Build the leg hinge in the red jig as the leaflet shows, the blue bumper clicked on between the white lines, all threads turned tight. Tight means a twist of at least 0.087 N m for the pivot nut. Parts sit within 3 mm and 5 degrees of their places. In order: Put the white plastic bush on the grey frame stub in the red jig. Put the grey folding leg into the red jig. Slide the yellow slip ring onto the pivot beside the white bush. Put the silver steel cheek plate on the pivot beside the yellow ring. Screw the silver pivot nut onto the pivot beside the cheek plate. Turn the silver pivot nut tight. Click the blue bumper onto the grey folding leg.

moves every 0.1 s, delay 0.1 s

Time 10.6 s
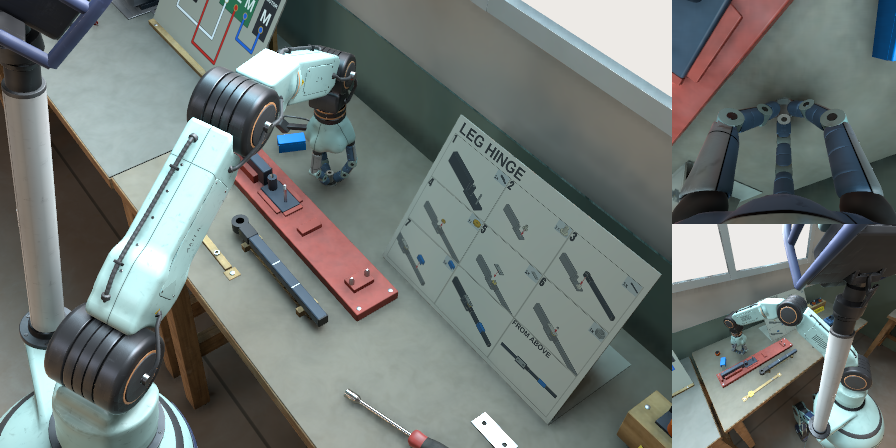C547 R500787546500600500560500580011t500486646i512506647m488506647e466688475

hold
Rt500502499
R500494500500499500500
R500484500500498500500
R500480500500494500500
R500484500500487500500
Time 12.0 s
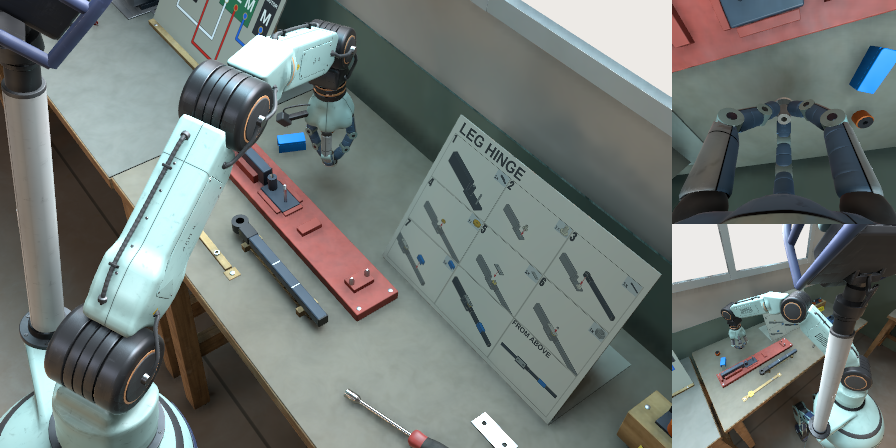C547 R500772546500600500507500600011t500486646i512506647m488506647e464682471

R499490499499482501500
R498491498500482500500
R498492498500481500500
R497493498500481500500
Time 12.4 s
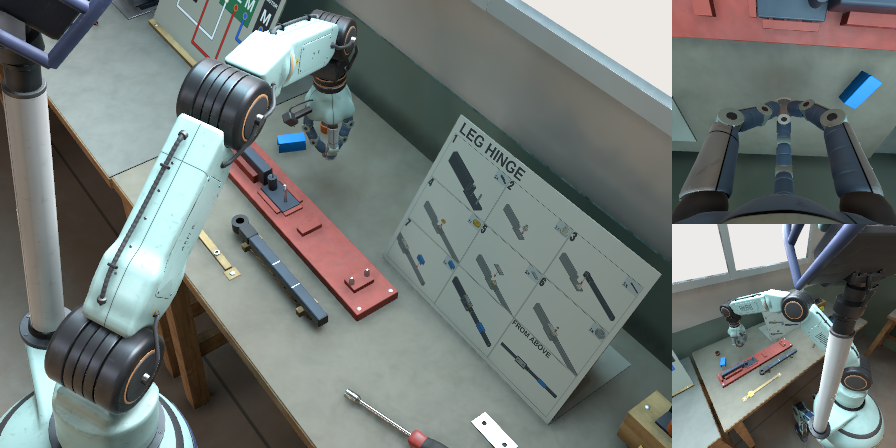C547 R500768546500600500479500598011t500486646i512506647m488506647e463681470

R496494497500482500500
R496495496500482500500
R495495496500481500500
R495496496500481500500
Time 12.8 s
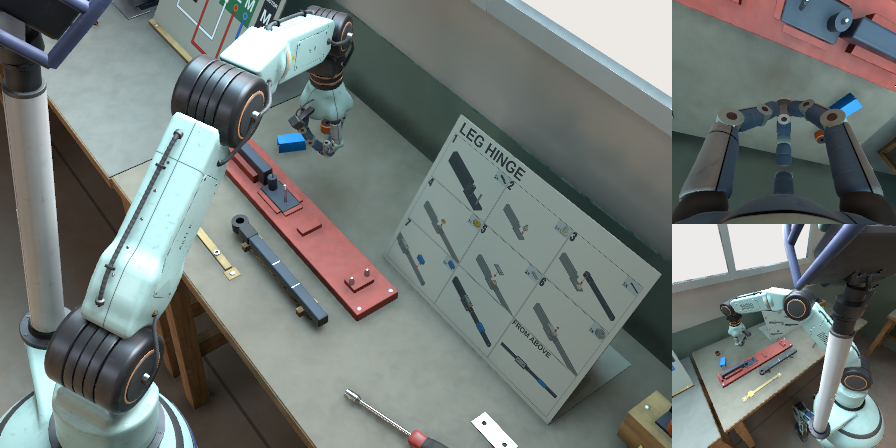C547 R499766545500600500455500589011t500486646i512506647m488506647e462679469

R494497495500481500500
R493498494500481500500
R493499493500481500500
R492499493499482500500
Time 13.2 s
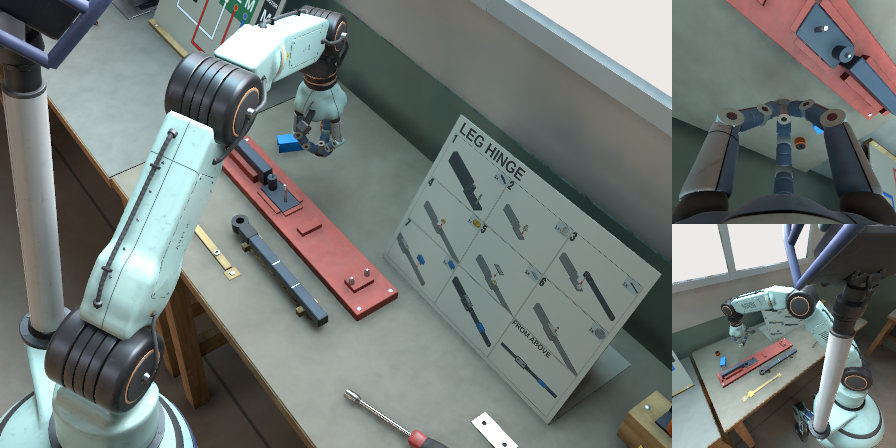C547 R496764542500600501431500573011t500486646i512506647m488506647e461675467

R492500493499482501500
R492500493500481501500
R492500493500481500500
R492500493500481500500
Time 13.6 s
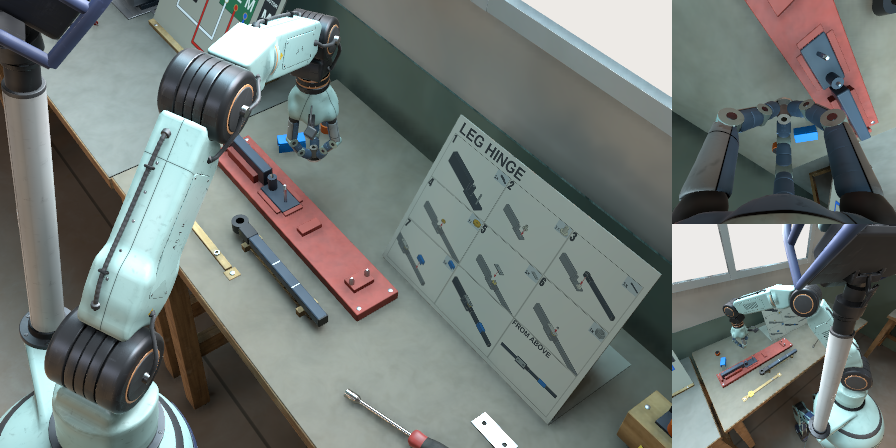C547 R492764539500600500412500547011t500486646i512506647m488506647e459671463

R492500493500482500500
R492500493500482500500
R491500493500482500500
R491500493500481500500
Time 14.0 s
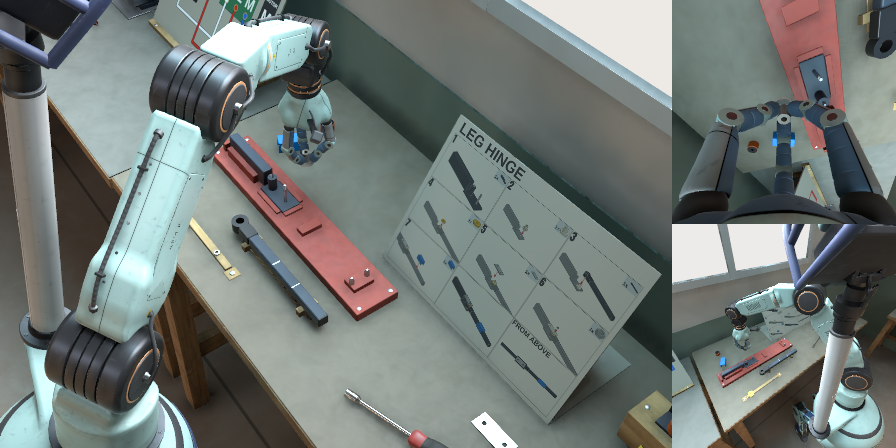C547 R488764536500600500402500520011t500486646i512506647m488506647e457668460

R492500493500481500500
R492500493500481501500
R492500493500482501500
R492500493500482500500
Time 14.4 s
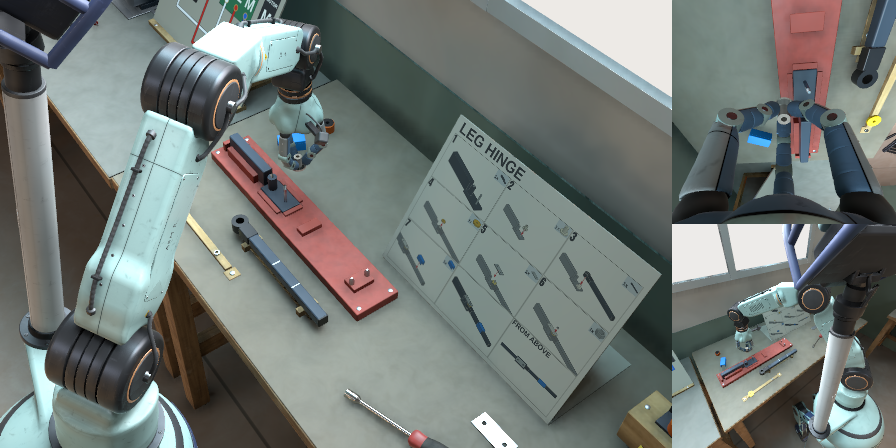C547 R485764533500600501400500495011t500486646i512506647m488506647e456666458

R492499493500481500500
R491500493499481500500
R492500493499482500500
R492500493500482500500
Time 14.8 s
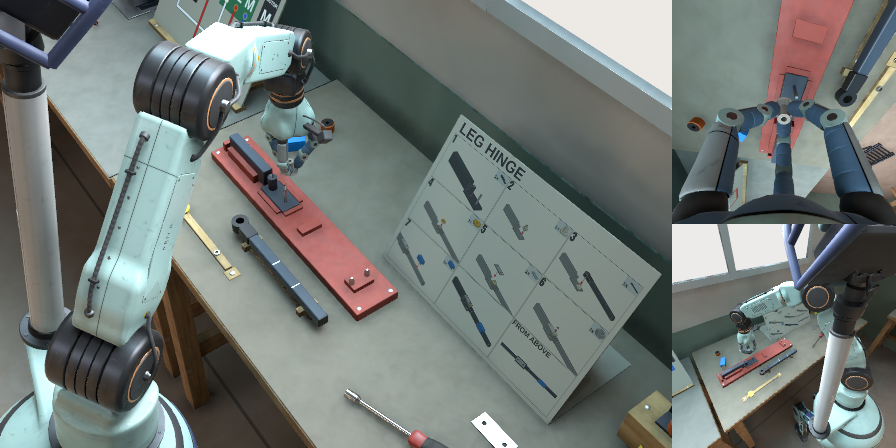C547 R481764530500600500406500467011t500486646i512506647m488506647e454664456

R493500493500484500500
R495500495500488500500
R497500497500492501500i496497498m504497498
hold
